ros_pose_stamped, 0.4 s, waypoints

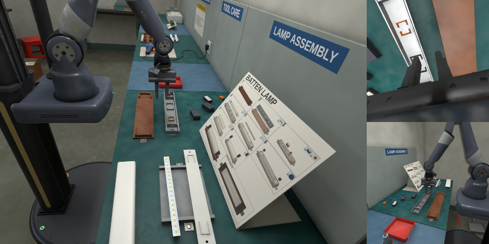R 392 43 89, 1 0 -100, -100 1 -1, 29. Base. Camera 348 -779 527, 15 81 -57, 99 -12 9
pose: {position: {x: 0.3916, y: 0.0427, z: 0.0895}, orientation: {x: -0.702, y: 0.712, z: -0.004, w: 0.002}}
gripper: {position: 0.0289}
base: {forward: 0.0000, left: 0.0000, turn_left: 0.000}

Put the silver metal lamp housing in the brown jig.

pose: {position: {x: 0.4364, y: 0.0470, z: 0.0901}, orientation: {x: -0.701, y: 0.713, z: -0.003, w: 0.000}}
gripper: {position: 0.0759}
base: {forward: 0.0001, left: 0.0001, turn_left: 0.000}
